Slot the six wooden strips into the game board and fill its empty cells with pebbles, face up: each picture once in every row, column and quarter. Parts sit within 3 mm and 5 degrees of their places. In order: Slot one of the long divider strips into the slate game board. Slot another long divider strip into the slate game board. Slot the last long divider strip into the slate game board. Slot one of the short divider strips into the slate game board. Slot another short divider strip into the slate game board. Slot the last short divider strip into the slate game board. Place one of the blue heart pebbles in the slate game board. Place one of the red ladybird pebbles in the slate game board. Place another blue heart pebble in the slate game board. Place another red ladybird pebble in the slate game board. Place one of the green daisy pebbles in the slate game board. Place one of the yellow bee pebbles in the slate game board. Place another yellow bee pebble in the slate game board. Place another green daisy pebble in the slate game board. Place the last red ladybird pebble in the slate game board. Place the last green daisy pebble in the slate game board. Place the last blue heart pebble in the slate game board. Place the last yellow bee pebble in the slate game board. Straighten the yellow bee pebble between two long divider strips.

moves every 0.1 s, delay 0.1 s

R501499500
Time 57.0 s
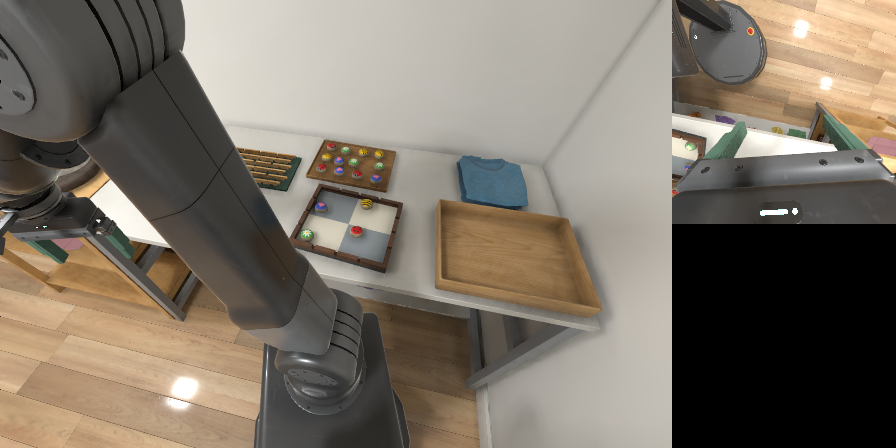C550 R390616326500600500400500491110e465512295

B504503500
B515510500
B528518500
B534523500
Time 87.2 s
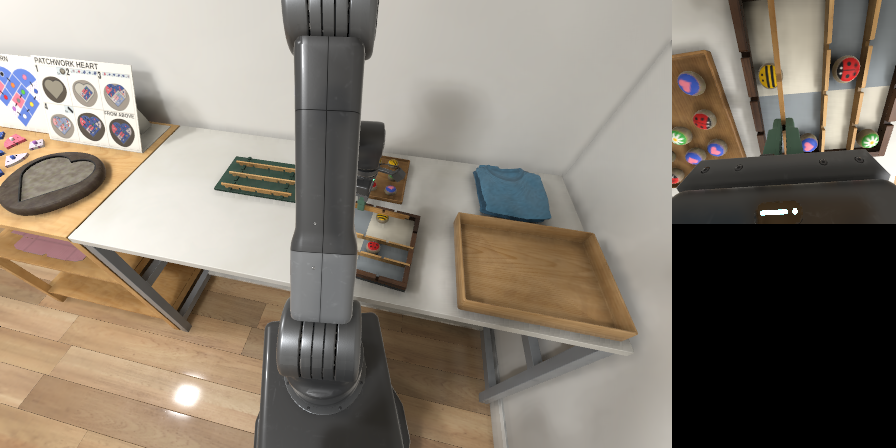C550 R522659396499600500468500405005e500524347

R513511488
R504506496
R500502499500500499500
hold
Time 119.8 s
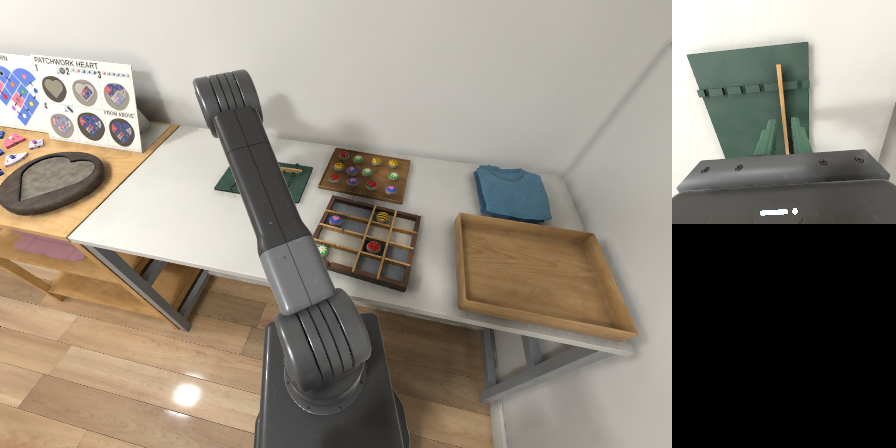C550 R431662459500600500522500598020e453568376

hold
R501499499
R502504499
R503512499
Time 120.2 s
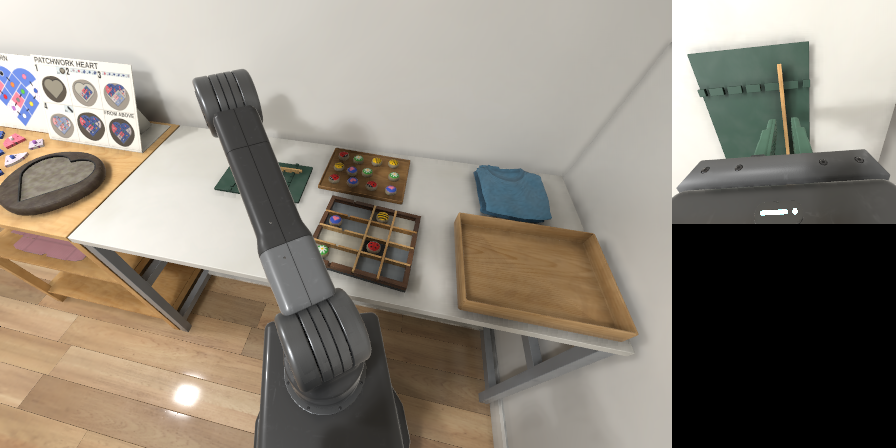C550 R431662459500600500522500598020e453568376

R503517498
R502516499
R501512499
R501508499
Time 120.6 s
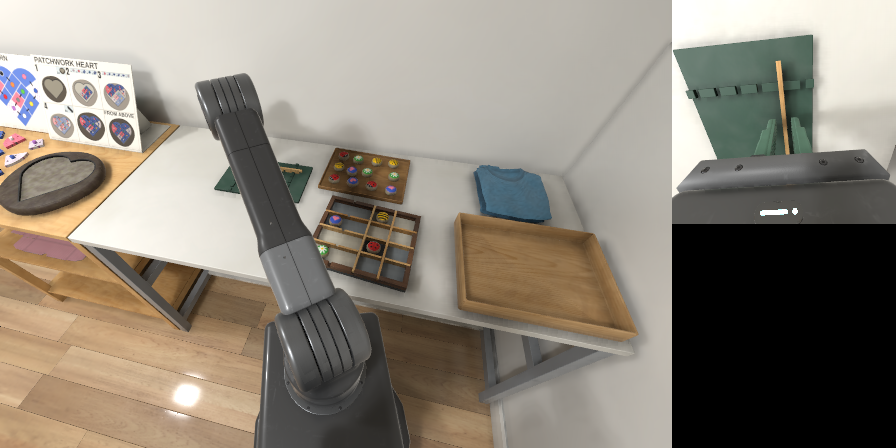C550 R432668458500600499522500598020e453570377

R501504499
hold
hold
R501499499500500500480
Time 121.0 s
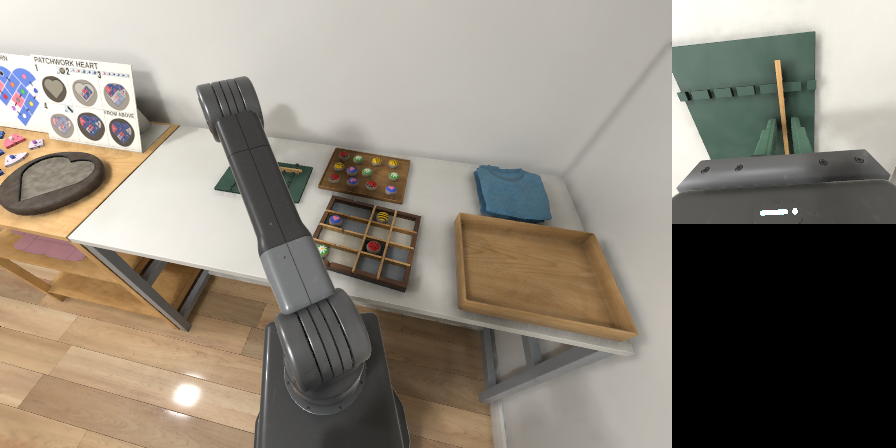C550 R432671458500600500522500598020e453571378

hold
hold
hold
hold
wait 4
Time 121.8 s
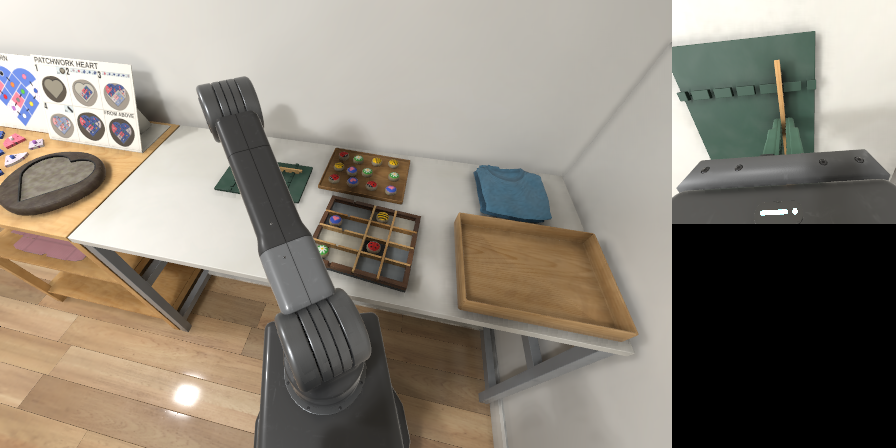C550 R432671458500600500522500598005e453571378

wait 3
R501491499
R502482498501499500500
R509473490501495500500
R517470480500490500500
R526476470499486500500
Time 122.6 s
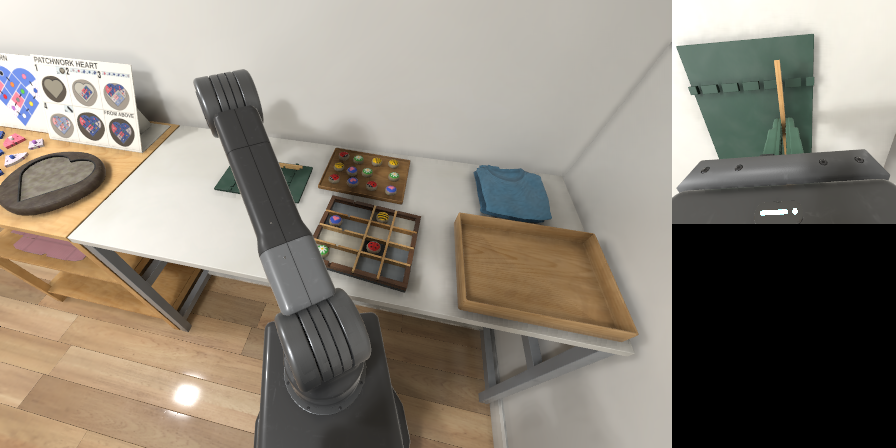C550 R434663456500600501517499599005e456561373

R531486463499482500500
R533494460500480500500
R534497460500480500500
R534499460499481500500
